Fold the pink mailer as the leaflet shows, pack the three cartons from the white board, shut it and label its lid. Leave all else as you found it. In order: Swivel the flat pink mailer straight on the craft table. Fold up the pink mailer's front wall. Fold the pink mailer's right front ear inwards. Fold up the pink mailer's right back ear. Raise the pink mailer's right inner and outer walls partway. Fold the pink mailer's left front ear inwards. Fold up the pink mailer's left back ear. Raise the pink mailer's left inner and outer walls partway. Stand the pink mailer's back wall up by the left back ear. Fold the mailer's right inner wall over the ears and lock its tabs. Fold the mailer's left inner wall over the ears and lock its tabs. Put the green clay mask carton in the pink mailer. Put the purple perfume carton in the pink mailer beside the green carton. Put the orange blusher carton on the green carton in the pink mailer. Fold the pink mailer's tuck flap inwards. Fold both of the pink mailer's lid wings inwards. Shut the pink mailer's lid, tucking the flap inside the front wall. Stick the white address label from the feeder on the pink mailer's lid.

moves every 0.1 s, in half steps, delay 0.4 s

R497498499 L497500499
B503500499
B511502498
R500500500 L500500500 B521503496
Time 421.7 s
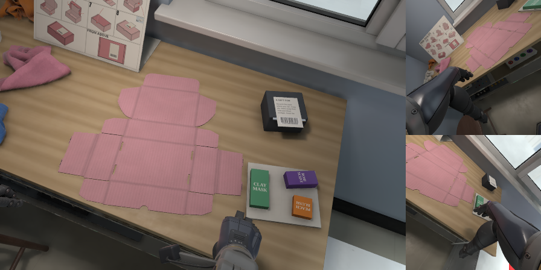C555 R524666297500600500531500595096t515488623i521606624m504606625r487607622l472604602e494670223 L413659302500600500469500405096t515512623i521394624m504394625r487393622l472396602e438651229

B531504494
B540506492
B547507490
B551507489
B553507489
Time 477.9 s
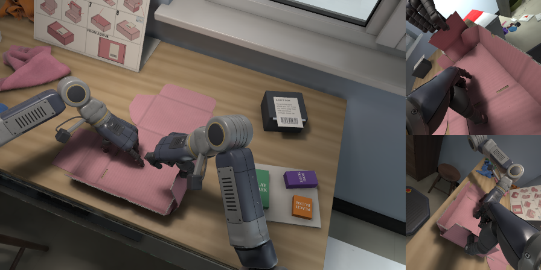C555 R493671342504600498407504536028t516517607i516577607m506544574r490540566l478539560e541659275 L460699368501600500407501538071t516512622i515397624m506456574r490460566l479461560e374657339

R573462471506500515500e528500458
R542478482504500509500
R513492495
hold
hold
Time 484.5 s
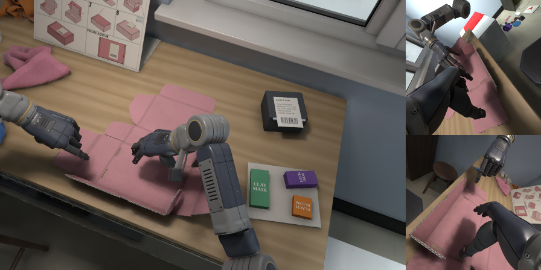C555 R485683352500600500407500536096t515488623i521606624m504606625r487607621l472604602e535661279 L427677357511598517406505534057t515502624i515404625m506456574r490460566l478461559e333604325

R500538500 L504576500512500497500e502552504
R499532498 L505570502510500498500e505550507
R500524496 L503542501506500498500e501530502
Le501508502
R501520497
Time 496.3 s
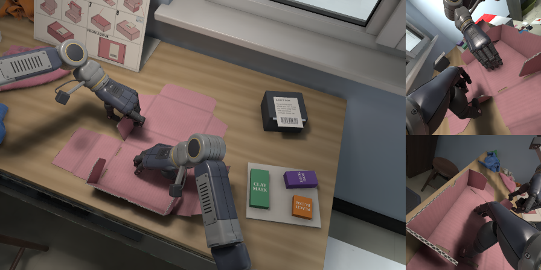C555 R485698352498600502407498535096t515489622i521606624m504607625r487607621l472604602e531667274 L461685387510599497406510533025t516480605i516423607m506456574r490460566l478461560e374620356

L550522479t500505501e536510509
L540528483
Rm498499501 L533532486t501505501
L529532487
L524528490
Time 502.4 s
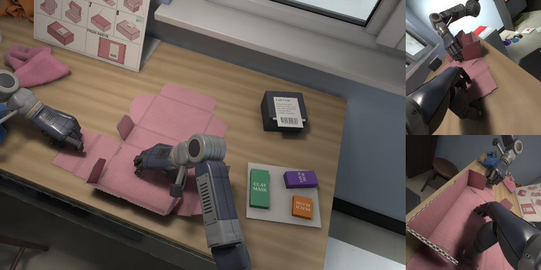C555 R485698352498600502406497535096t515489622i521606624m504607625r487607621l472604602e531667274 L421701374521597492409523536028t517483607i516423607m506456574r490460566l478461560e344632335

L507482497
L498486501501500502500t499498499e497484503
L491500504502500506500
L491514504502500506500
L496522502502500504500
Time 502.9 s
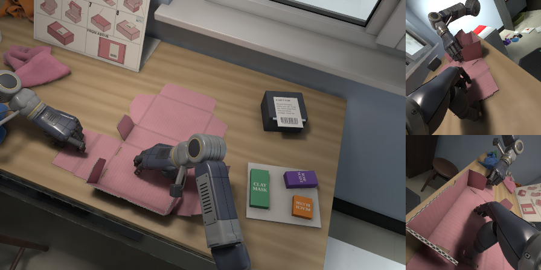C555 R485698352498600502406497535096t515489622i521606624m504606625r487607621l472604602e531667274 L423701374520598492409522535031t516485607i516423607m506456574r490460566l478461560e344631335

L504516498t501500500
L507506497501500502500
L511506495
L511504495
Rm498499502 L508494494498502496500
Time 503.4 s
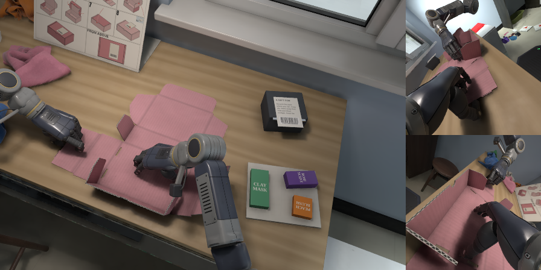C555 R485698352498600502407498535096t515489622i521606624m504607625r487607621l472604602e531667274 L421702374517598494408518536028t515483607i516423607m506456574r490460566l478461560e344630336

L507482495498502494500
L511460495498500494500e494480501
L515442494498500494500e492470501
L523434488e492468501
L532432484e495466504
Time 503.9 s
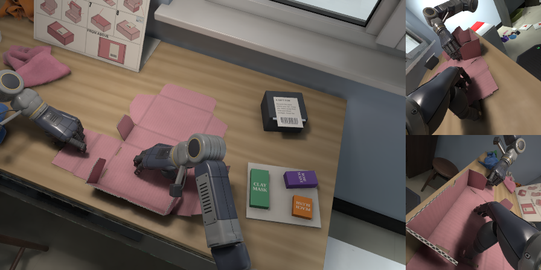C555 R485698352498600502407498535096t515489622i521606624m504606625r487607621l472604602e531667274 L423701374516599494408517536029t516484607i516423607m506456574r490460566l478461560e345630336

L542432482499500503500e503460512
L552436478501500506500e513454521
L563444473505500511500t500498499e522446527
L571452472506500515500e535440537
L574464471507500517500e547438539
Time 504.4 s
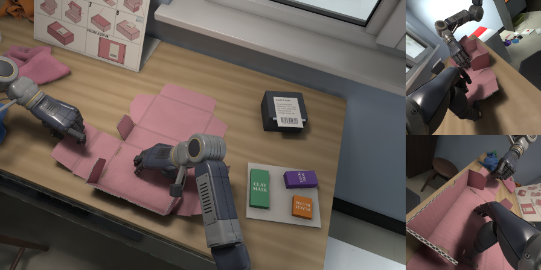C555 R485698352498600502407497535096t515489622i521606624m504606625r487607621l472604602e531667274 L427687372519598493409520536030t516485607i516423607m506456574r490460566l478461560e343622336

L576476470507500517500e558444540
Rm497500501 L574488469504500516500e567452539
L569496473504500516500e571454535
L563504475507500517500
L550508479506500515500
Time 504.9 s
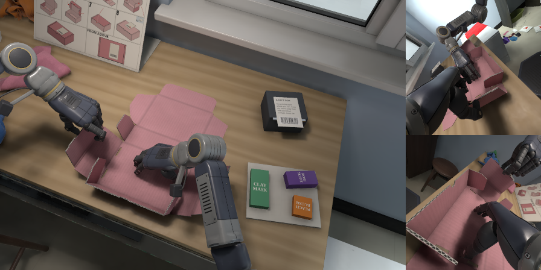C555 R485698352498600502407497536096t515489622i521606624m504606625r487607621l472604602e531667274 L443673366507600498407508537028t516483607i516423607m506456574r490460566l478461560e351607344

L502492499502500506500
L448472522499500494500t500501500e447498477
L424460530496500486500e419508463
Rm497498502 L425462528494500485500e425518462
L455478517496500491500
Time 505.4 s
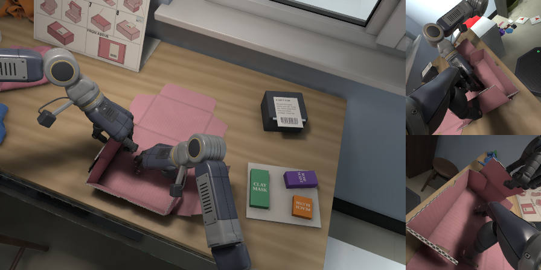C555 R485698352498600502407498535096t515489622i521606624m504607625r487607621l472604602e531667274 L460672359491600503407491537028t516483606i516423607m506456574r490460566l478461560e370595353

hold
Rm498499502 L501500502498500501500
hold
hold
Rm498499501
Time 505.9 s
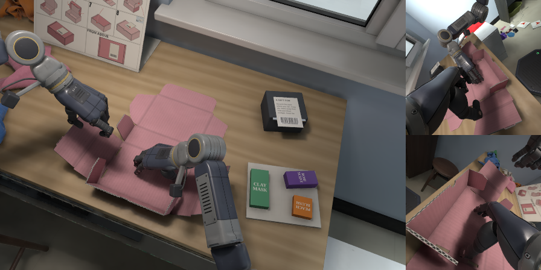C555 R485698352498600502406497535096t515489622i521606624m504606625r487607621l472604602e531667274 L445663364500600501407500537028t516483607i516423607m506456574r490460566l478461560e354597346

L500502500t500501501i500498501
Rt501503501 Lt501507507i499489504m500497509r500500503
Lt501522512i500470506m498482529r499495523l501501511
L500500500t501537509i503456501m497442540r496465546l498487536
Lt498545494i505460495m498420525r494429542l493447543
Lt496533489i505477493m500435507r495416516l490418517
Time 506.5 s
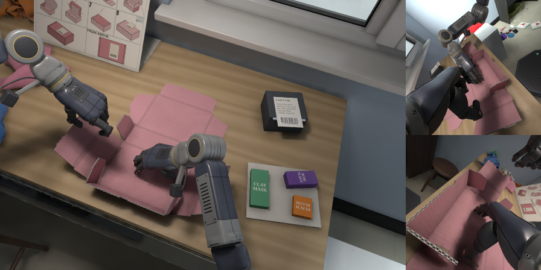C555 R485698352498600502407497535096t515489622i521606624m504607625r487607621l472604602e531667274 L445663365500600500407500536029t516484607i516422608m506456574r490460566l478461560e354597346

Lt496518489i503491496m501466494r501441494l492429492
Lt499508492i501497498m501487494r503474490l498464482
Rt501503500 Lt501502496r503491495l501490490
Lm500496498l501495495
Ll499495494
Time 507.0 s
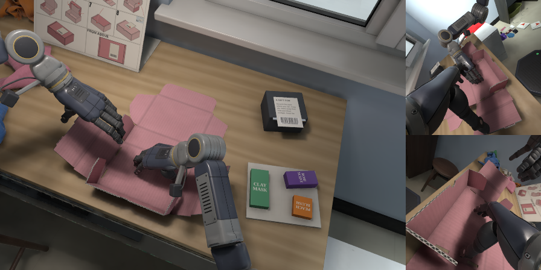C555 R485698352498600502406498535096t515489622i521606624m504606625r487607621l472604602e531667274 L445663365500600500407500537096t515532612i520372608m504378612r484385613l471398602e354597346

hold
hold
hold
hold
hold
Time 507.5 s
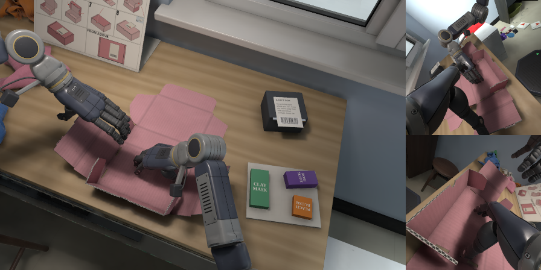C555 R485698352498600502406498535096t515489622i521606624m504607625r487607621l472604602e531667274 L446663365500600500407500536096t515536606i521370607m504370608r488369605l470376585e354597346

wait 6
Rm498498502
hold
hold
Rt501502501
hold
L504502505499490503500t500496506i500505505m500505505r500506505l502504505
L513508516495466509500e511494506
L521514524491446515500t500496504m500505504l501504505e520494511
L524514527492438517500i500501501m500502501e523498514
L525514528493438518500t500495502i500504502m500503501l500501501e529494516
L524514527492438517500t500499501i500501501m500501500e536490517
Rm498499501 L522514527492438517500t500498501i500503502m500502501e540488518
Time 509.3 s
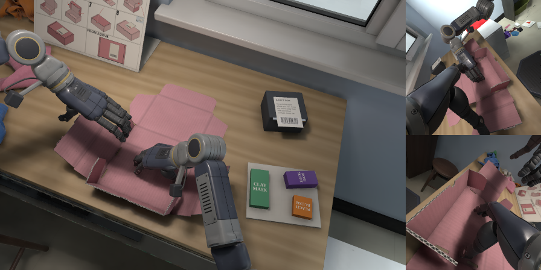C555 R485698352498600502406497535096t515489622i521606624m504606625r487607621l472604602e531667274 L447664366497600498403498525096t515533610i521374610m504373612r488373609l470378587e355597346

Rt502503500 L522514527492436517500t500503498i500499500m500499500e545490518
L523514529492436517500t500501499
Rm498499501 L523514529492438517500t500501500
L522514527492438517500
Rm498499502 L522514526492436517500e570476512
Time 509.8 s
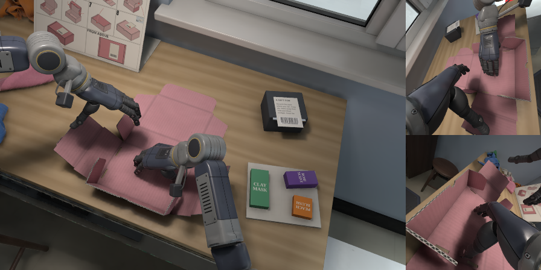C555 R485698352498600502406497535096t515489622i521606624m504606625r487607621l472604602e531667274 L453668373485598484407481469096t515530612i521377613m504376613r488375610l471380589e364594351

L521514528492436517500e574482510
L521514528492438517500e574496510
L516512523493448514500e560504507
L507508512497472508500
hold
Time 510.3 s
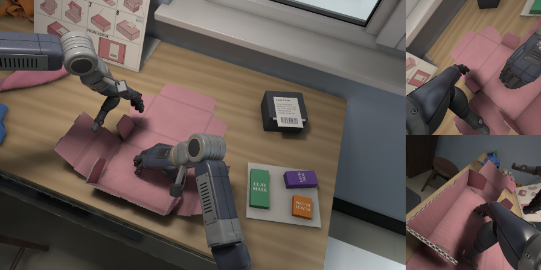C555 R485698352498600502406498535096t516490622i521606624m504607625r487607621l472604602e531667274 L459672380485593467445464425096t515531612i521376613m504376614r488375610l471380589e381589355

hold
Rm498498501
hold
Rm497498501 L500500500
hold
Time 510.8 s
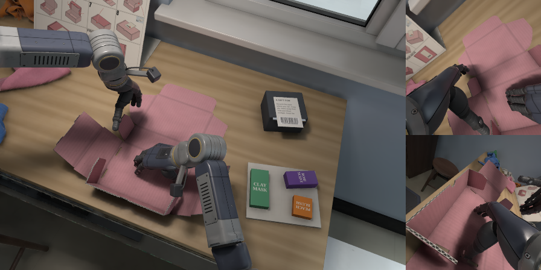C555 R485698352498600502406497535096t516490622i521606624m504607625r487607621l472604602e531667274 L463674385490590457479456413096t515531612i521376613m504375614r488375610l471380589e393589356

hold
hold
hold
Rm498497502
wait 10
Rm497496502
hold
hold
hold
hold
hold
hold
hold
hold
hold
Rm498496503
hold
hold
Rm498496502
hold
hold
Rm498496501
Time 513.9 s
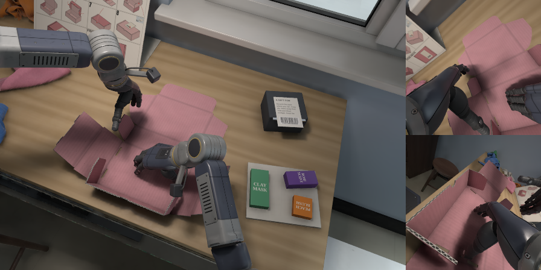C555 R485698352498600502406497535096t516490622i521606624m504606626r487607621l472604602e531667274 L463674384489590458479456413096t515531612i521376613m504375614r488375610l471380589e393589356

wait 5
L494530496
L491556493
L490554491
L493534490
L495516487e500500500
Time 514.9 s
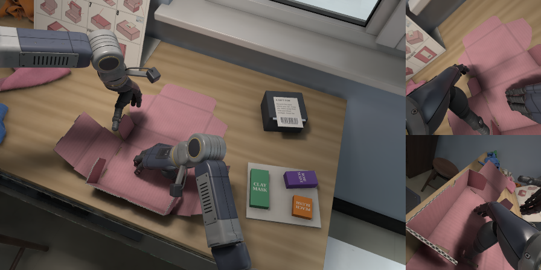C555 R485698352498600502406497535096t516489622i521606624m504606625r487607621l472604602e531667274 L463674384489590458479456413096t515531612i521376613m504375614r488375610l471380589e393589356

L494504485e499492498
L494496485e495492498
L492490486e492488497
L492484482m500503501
L493480479
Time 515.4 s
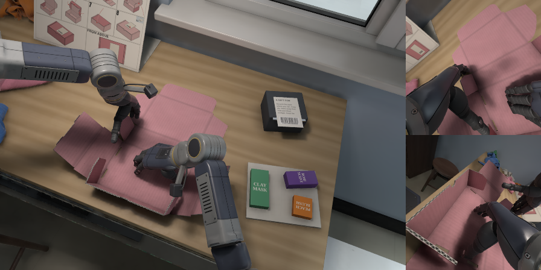C555 R485698352498600502406497535096t516489622i521606624m504606625r487607621l472604602e531667274 L461685382489590457479456413096t515531612i521376613m504375613r488375610l471380589e392593358

L493478473m499506502
L490478467m499508503
L487482460504498500500m499510504e483482492
L487490453512500497500m498512505e477488492
L487500449516500496500m498513506e476496495
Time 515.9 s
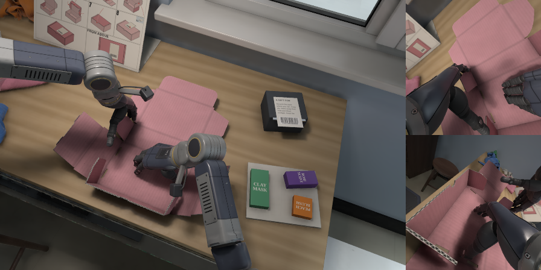C555 R485698352498600502406497535096t516489622i521606624m504606625r487607621l472604602e531667274 L459682378490590458479457412096t515531612i521376613m505370611r488375610l471380589e390589357

Rt501502501 L486508447518498497500m498514506e482504499
Rm497497502 L487514449518498497500m499514506e488514503
L488520451516500496500m500515506e490524507
L488524455514500496500m500514506e499524507
L487526460512500497500m501513506
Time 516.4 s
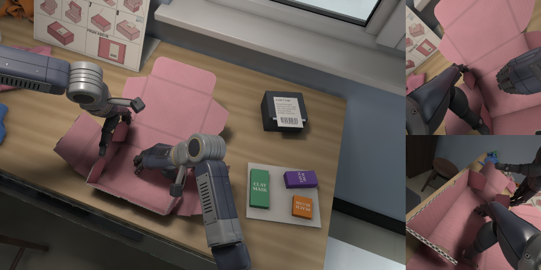C555 R485698352498600502406498535096t516489622i521606624m504606625r487607621l472604602e531667274 L457678368492594467478466409096t515531612i521376613m504370610r488375610l471380589e384584354

L488528466509500496500
L490528472509500496500
L492530482516500497500m501504503
L497530488522498495500m501503502
Rm498498501 L507530491520488496500m500502502e552542515
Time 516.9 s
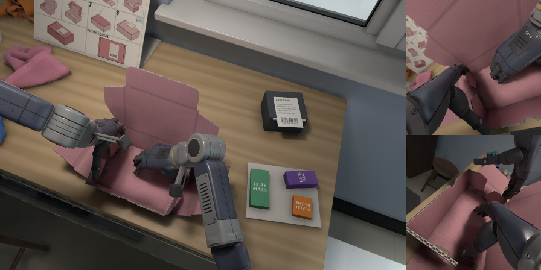C555 R485698352498600502406497535096t515489622i521606624m504606625r487607621l472604602e531667274 L454681357496599486477485404096t515531612i521376613m503380614r488375610l471380589e383588355

L514528492516476497500m500502502e569544514
L520522496510470498500m500502502
L522518501502466499500m500502502
Rm499498502 L524514505498464501500
L524512505496466500500
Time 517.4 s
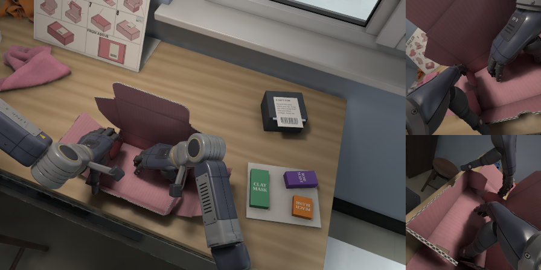C555 R485698352498600502406497535096t515489622i521606624m503606625r487607621l472604602e531667274 L453686354501600507480507402096t515531612i521376613m504379615r488375610l471380589e391595358

Rt502502500 L515512505494478501500t502500500m501503501e522512500
Le508502499
Rt502502500 Lt503499500m501504502
hold
Lt503499501
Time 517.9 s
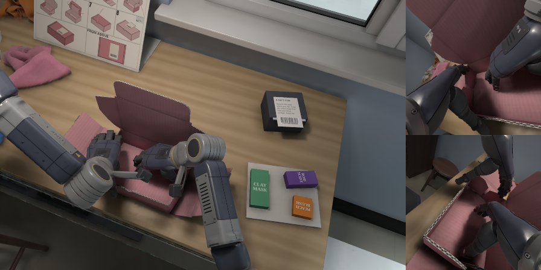C555 R485698352498600502406498535096t515490622i521606624m504606625r487607621l472604602e531667274 L459688354499599515511515402096t514531612i521376613m503376614r488375610l471380589e406606359

hold
Lt502499501
Lt502499501m502505503
Rt503502500
Lt501499501m502506504
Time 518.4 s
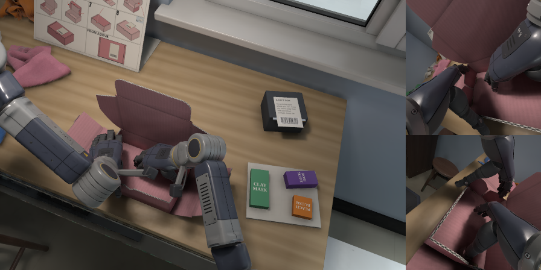C555 R485698352498600502406498535096t515490622i521606624m504607625r487607621l472604602e531667274 L459688354498599514514515402096t515531611i521376613m504375613r488375610l471380589e408605359

hold
Rt503502501
Rm499497501 L500510500
Lm501507504
Lt500499500
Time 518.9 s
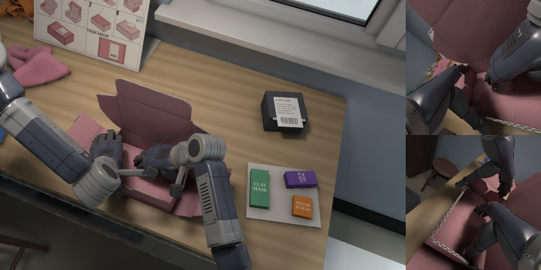C555 R485698352498600502406498535096t516490622i521606624m504607625r487607621l472604602e531667274 L459688355498599515514515402096t516531612i521376613m504374613r488375610l471380589e408605359

Lm501508503
Lt500499499
hold
Lm500508504
Lt500500501m500508504
